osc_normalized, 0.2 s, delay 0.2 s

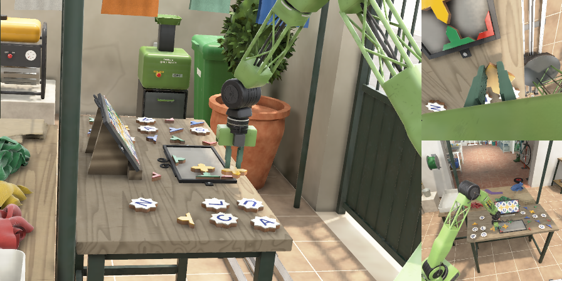R 765 -127 54, 0 0 -100, -74 -67 0, 21. Base. Camera -64 1502 699, 47 -83 -29, -85 -51 9

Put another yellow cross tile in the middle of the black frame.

[0.230, -0.148, 0.005, -0.011, 0.008, 0.013, 0.82, 0.000, 0.000, 0.000]
